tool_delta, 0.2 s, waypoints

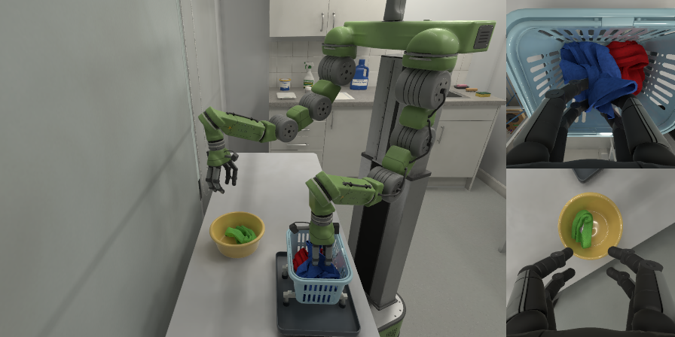R -119 558 960, 12 99 -9, -58 -1 -82, 51, tips 18 -33 146, 18 34 146, -18 33 146, -18 -34 146. L 191 657 672, 6 100 0, 8 0 100, 0, tips 14 6 148, 18 -4 147, -18 -5 147, -18 8 148. Base. Camera 821, -1 45 89, 100 2 0

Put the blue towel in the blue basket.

R499500500500500500501t500500500i500500500m500500500r500500500 L500500500502500500503t503519498i500482498m500482498r500515496 B500500500
